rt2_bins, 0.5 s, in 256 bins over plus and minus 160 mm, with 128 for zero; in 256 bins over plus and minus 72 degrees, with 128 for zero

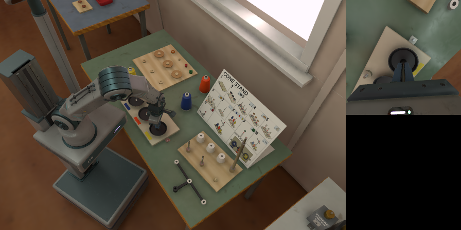R 320 278 68, 0 0 -100, 26 -97 0, 7. Base. Camera 787 -326 1236, -30 49 -82, 85 52 0

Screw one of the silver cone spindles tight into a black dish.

0 128 128 128 128 129 99 255 128 128 128
